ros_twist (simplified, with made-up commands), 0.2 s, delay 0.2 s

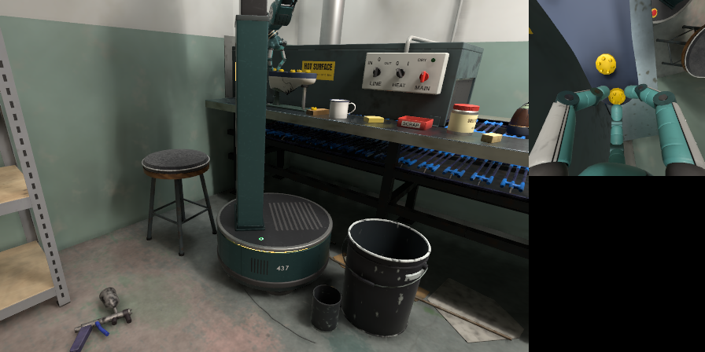R 43 509 884, -1 0 -100, -100 8 1, 26, tips 0 -22 152, 19 11 152, -18 10 152. Base. Camera -197 -1219 910, 11 93 -35, 99 -11 3

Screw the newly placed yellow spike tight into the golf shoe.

twist: {linear: {x: -0.003, y: -0.003, z: -0.003}, angular: {x: -0.02, y: 0.01, z: 1.98}}
gripper: {position: 0.026}
thumb: {thumb_x: 0.000, thumb_y: 0.010, thumb_z: 0.005}
index: {index_x: -0.006, index_y: -0.008, index_z: 0.005}
middle: {middle_x: 0.008, middle_y: -0.006, middle_z: 0.005}
cmd_vel: {linear: {x: 0.000, y: 0.000}, angular: {z: 0.00}}
